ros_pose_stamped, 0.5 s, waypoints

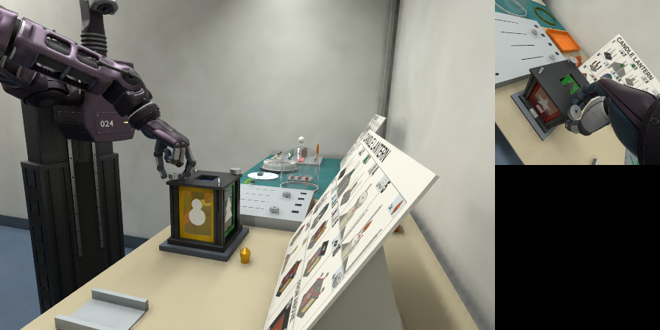R 435 -98 135, -3 0 -100, 85 52 -2, 27, tips 12 19 105, 20 59 105, 5 59 105, -8 34 51, -18 34 46. Base. Camera 900 -563 287, -51 84 -20, 85 52 2
pose: {position: {x: 0.4354, y: -0.0978, z: 0.1353}, orientation: {x: -0.489, y: -0.872, z: 0.005, w: 0.012}}
gripper: {position: 0.0272}
thumb: {thumb_x: 0.0121, thumb_y: 0.0191, thumb_z: 0.1046}
index: {index_x: 0.0205, index_y: 0.0586, index_z: 0.1050}
middle: {middle_x: 0.0055, middle_y: 0.0592, middle_z: 0.1053}
ring: {ring_x: -0.0085, ring_y: 0.0341, ring_z: 0.0512}
little: {little_x: -0.0181, little_y: 0.0336, little_z: 0.0456}
base: {forward: 0.0000, left: 0.0000, turn_left: 0.000}

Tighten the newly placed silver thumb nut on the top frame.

pose: {position: {x: 0.4375, y: -0.0975, z: 0.1356}, orientation: {x: -0.131, y: -0.991, z: -0.006, w: 0.008}}
gripper: {position: 0.0274}
thumb: {thumb_x: 0.0122, thumb_y: 0.0189, thumb_z: 0.1046}
index: {index_x: 0.0205, index_y: 0.0579, index_z: 0.1050}
middle: {middle_x: 0.0055, middle_y: 0.0585, middle_z: 0.1053}
ring: {ring_x: -0.0085, ring_y: 0.0342, ring_z: 0.0546}
little: {little_x: -0.0183, little_y: 0.0336, little_z: 0.0473}
base: {forward: -0.0001, left: 0.0001, turn_left: 0.000}
